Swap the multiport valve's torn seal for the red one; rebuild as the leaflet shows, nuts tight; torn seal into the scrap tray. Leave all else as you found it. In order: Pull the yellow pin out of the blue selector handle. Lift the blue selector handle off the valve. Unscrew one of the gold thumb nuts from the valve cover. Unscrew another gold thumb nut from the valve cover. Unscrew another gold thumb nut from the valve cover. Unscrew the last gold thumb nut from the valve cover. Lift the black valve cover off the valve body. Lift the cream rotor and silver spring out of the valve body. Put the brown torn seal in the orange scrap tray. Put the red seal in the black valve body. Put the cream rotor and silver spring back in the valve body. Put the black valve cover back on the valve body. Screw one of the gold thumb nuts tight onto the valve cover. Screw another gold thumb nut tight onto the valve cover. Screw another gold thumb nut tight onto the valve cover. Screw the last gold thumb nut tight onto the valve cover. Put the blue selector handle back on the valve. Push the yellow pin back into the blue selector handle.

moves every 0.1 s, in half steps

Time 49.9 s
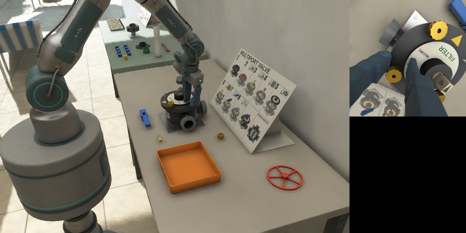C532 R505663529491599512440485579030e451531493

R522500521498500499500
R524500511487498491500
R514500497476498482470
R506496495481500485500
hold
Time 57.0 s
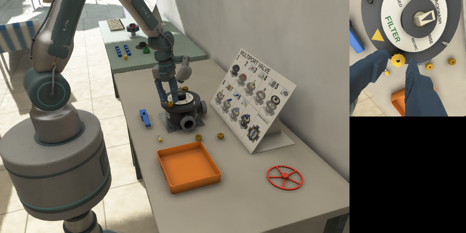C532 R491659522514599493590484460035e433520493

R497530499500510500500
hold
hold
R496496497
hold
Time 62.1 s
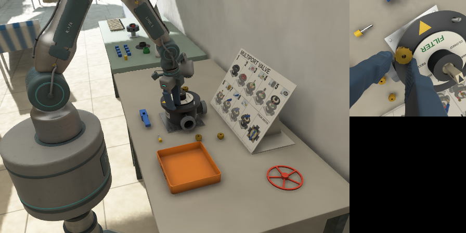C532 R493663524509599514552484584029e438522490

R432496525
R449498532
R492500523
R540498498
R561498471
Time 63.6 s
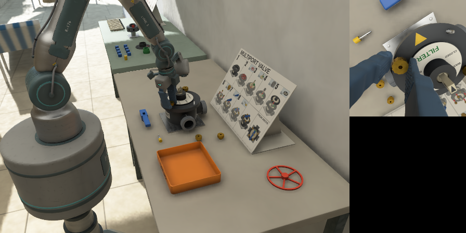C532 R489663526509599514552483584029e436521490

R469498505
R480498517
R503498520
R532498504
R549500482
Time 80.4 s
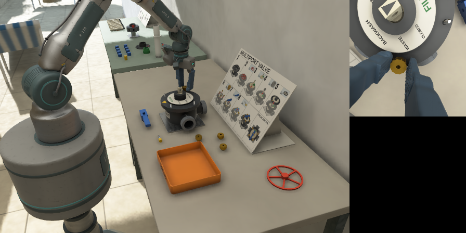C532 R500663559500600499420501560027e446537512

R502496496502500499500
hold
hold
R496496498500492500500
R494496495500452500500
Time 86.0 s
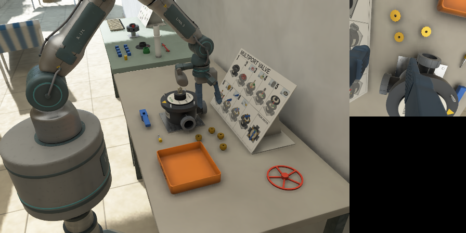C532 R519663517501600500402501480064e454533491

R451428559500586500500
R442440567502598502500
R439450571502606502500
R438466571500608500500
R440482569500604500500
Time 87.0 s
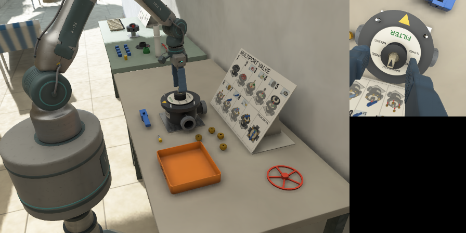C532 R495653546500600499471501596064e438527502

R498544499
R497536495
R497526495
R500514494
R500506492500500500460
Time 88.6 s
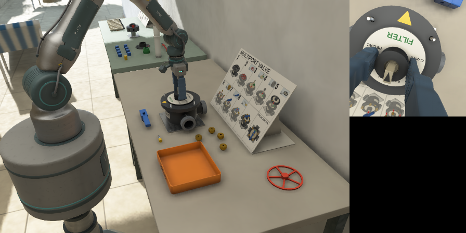C532 R495663545500600500472500596051e442530505

R498462499
R497444497
R497436497
R498430499
R496434507
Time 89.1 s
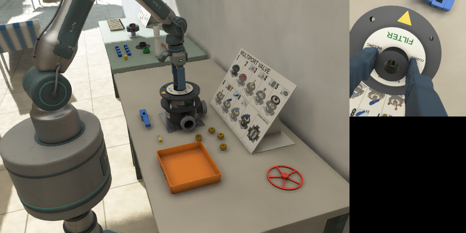C532 R495649546500600500472500596051e437525501

R490446528
R484462554
R477482579
R472498596
R470512602
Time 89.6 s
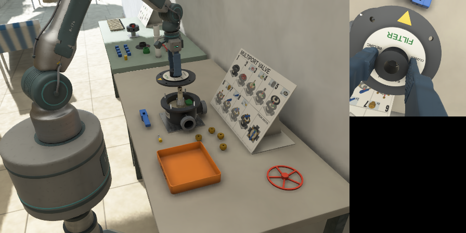C532 R490642562500600499472501596051e433526507

R471524598
R473538592
R474548588
R472554586
R472556586
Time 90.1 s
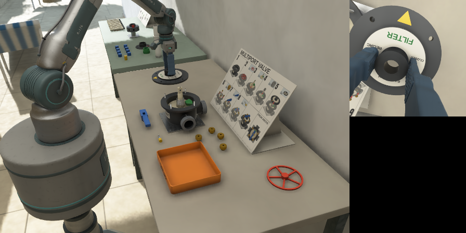C532 R483654588500600499472501596051e435538524

R474556586
R475556584
R475556584
R474556586
R474556586
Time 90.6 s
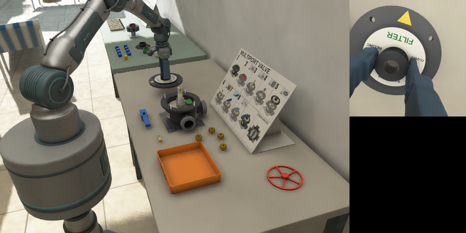C532 R476670612500600499472501596051e435557541

R477556583
R479552571500502500500
R483546556
R491540531502500499500
R497534510
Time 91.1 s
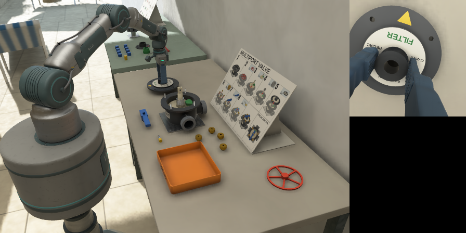C532 R472684629500600498473501596051e434578552

R498522499
R499512498500500500513
R499502498
hold
hold
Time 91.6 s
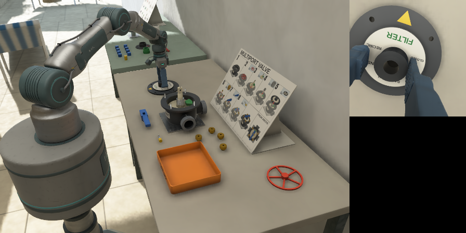C532 R472688630500600499472501596064e434581553

R499498498
hold
hold
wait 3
R497496495
hold
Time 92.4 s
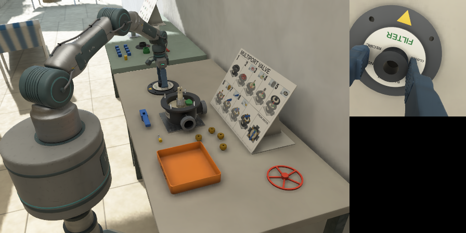C532 R472688630500600499472501596064e434581553

hold
hold
R498484501
R497470503500500500460
R498452499
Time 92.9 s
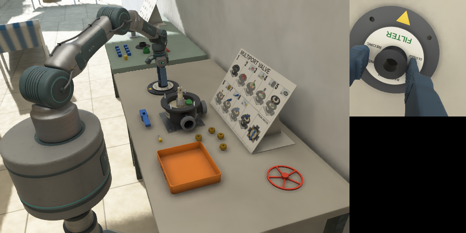C532 R472687630500600499472501596064e434580553

R503444484
R511444455
R518450426
R523452409
R524452403
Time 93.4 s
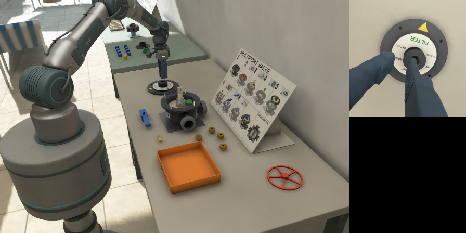C532 R475674619500600499472501596024e435561544

R525454401
R525454401
R525454401
R525454401
R525454401
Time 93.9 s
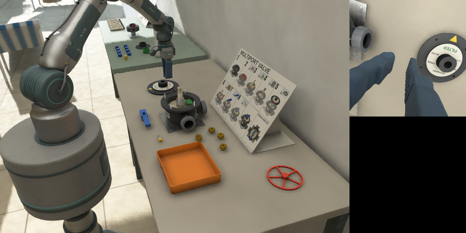C532 R482661591500600500472500596024e436542527

R526454401
R526456401500500500500
R526456401
R525458399
R527462399
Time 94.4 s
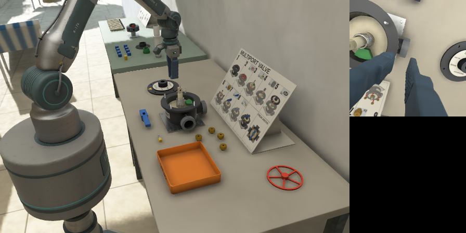C532 R489651567500600501472499596024e436529510

R527470399
R526480403
R520498423
R513516446
R506534473
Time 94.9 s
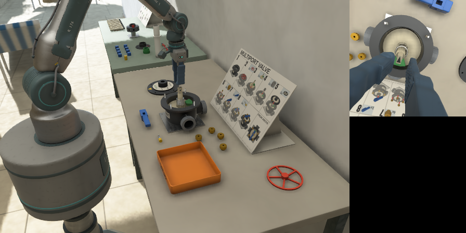C532 R496647544500600501473499596024e436524499

R501542490
R499536496
R500524494
R500512492
R498504491
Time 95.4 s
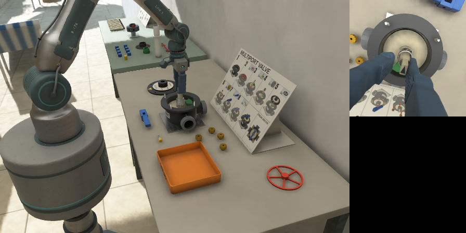C532 R497656541500600500473500596024e440527500

R498500493
hold
hold
R499498498500500500476
hold
hold
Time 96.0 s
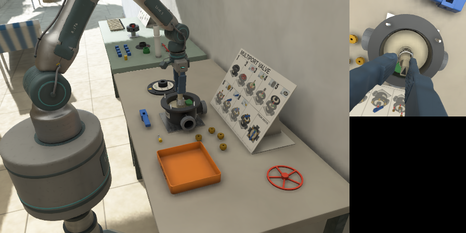C532 R497657540500600500472500596011e440527500

hold
hold
hold
hold
hold
R497482495
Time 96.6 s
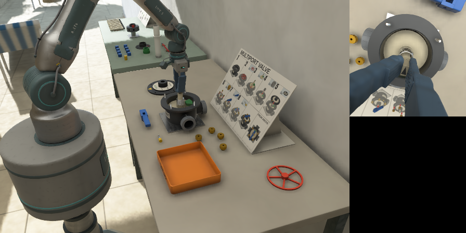C532 R497656540500600500472500596009e440527500

R497466495
R497448497
R496440501
R489438509
R478444519
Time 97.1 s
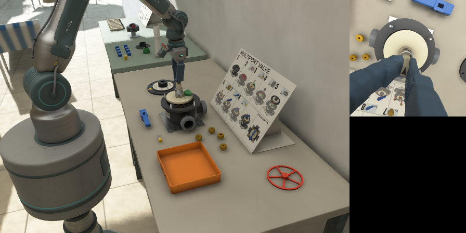C532 R495645541500600500473500596009e434522497

R455460539
R435480558
R426492568
R425498572
R425508570
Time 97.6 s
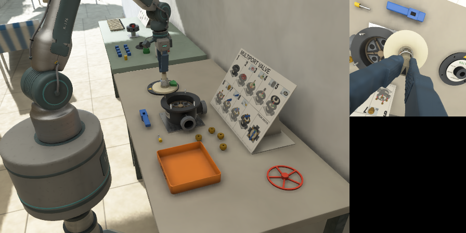C532 R478640558500600499473501596009e426520501

R428524567
R431542563
R436552561
R438558557
R438560557
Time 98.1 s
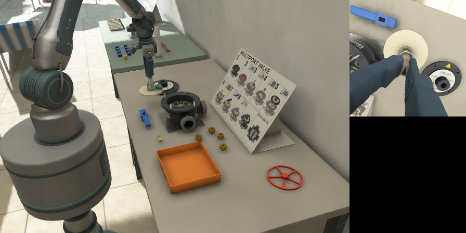C532 R460653575500600499473501596009e422525514

R438560557
R441558553
R450552544
R463546533
R478538519
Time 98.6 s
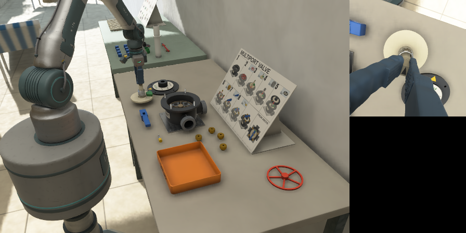C532 R447668588500600499473501596009e420534528

R493532504
R499522498
R499514496500500500515
hold
hold
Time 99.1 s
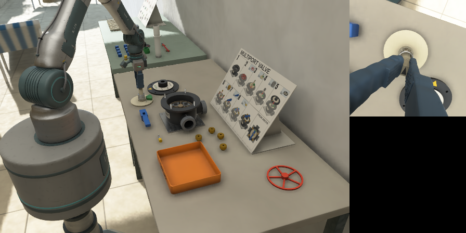C532 R447673588500600500473500596014e421537531

hold
hold
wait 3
R497488503
R496476507
R499458502
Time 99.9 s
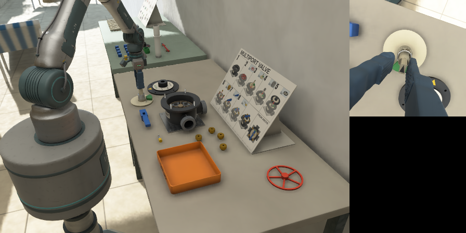C532 R447671589500600499472501596025e420536531

R507448492502500501503
R527454470504500501500
R547468451506500502500
R564478437508502502500
R569482430508502502500
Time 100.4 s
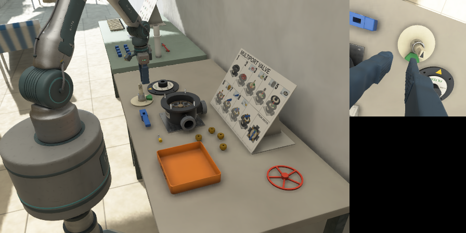C532 R456662580498600504473496596028e423529520

R573484428508502502500
R572484427508500502500
R571484427508500502500
R573486427508502500500
R572492428508502500500
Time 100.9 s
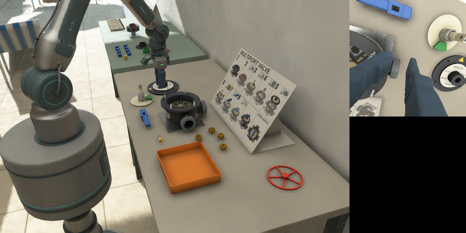C532 R476658561496599512474487596028e432525507

R570502429508502502500
R569514432508502502500
R563522437506500501500
R550520448506500501500
R533516463
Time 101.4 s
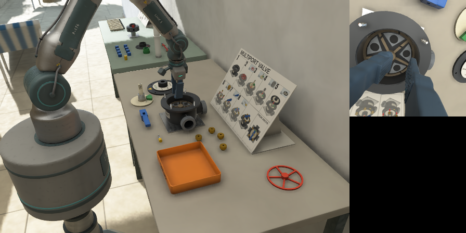C532 R493662546494598519475481595028e444528498

R515506480
hold
hold
hold
R498514498
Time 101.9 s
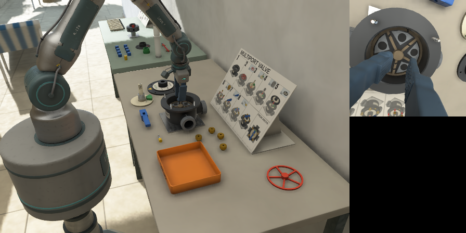C532 R496663543495598520475480595028e445529498

R500530500
R500538500
R498536500
R496532497
R499524496
